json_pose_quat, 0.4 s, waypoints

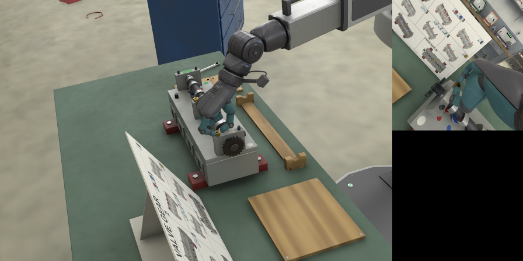R 765 183 147, -1 -1 -100, 97 22 -1, 0, tips 18 33 104, 18 63 105, 7 32 72, -8 29 66, -17 31 57. Base. Camera 1052 1185 850, -19 -81 -55, -95 30 -12
{"arm": {"position": [0.765, 0.183, 0.147], "rotation": [0.002, 0.623, 0.782, -0.007], "gripper": 0.000, "thumb": [0.018, 0.033, 0.104], "index": [0.018, 0.063, 0.105], "middle": [0.007, 0.032, 0.072], "ring": [-0.008, 0.029, 0.066], "little": [-0.017, 0.031, 0.057]}, "base": [0.000, 0.000, 0.000]}

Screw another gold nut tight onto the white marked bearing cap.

{"arm": {"position": [0.768, 0.184, 0.147], "rotation": [0.001, 0.225, 0.974, -0.004], "gripper": 0.002, "thumb": [0.018, 0.031, 0.104], "index": [0.017, 0.065, 0.105], "middle": [0.007, 0.032, 0.078], "ring": [-0.009, 0.030, 0.071], "little": [-0.017, 0.031, 0.062]}}
